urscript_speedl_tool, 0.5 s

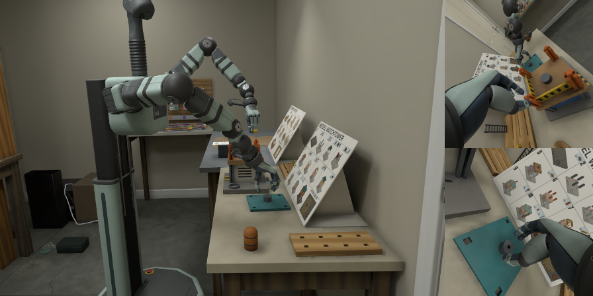R 144 410 1148, -1 100 1, 95 0 30, 42, tips 13 12 105, 20 67 106, 5 66 105, -8 34 55. L 120 249 1466, -1 100 -8, -23 7 97, 6, tips 13 -26 105, 13 -53 105, 6 -37 62, -8 -34 55. Base. Camera 1267, -1 22 98, 100 4 0

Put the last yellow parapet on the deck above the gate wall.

speedl(in_tool([-0.001, 0.007, 0.014, 0.00, 0.01, -0.04]), a=5) # right
rq_move(122) # right
set_thumb([0.000, 0.000, 0.000]) # right
set_index([0.000, 0.000, 0.000]) # right
set_middle([0.000, 0.000, 0.000]) # right
set_ring([0.000, 0.000, 0.000]) # right
speedl(in_tool([-0.135, 0.030, 0.077, -0.03, -0.05, -0.73]), a=5) # left
rq_move(235) # left
set_thumb([0.000, 0.000, 0.000]) # left
set_index([0.000, 0.000, 0.000]) # left
set_middle([0.000, 0.000, 0.000]) # left
set_ring([0.000, 0.000, 0.000]) # left
set_base([0.000, 0.000, 0.000])
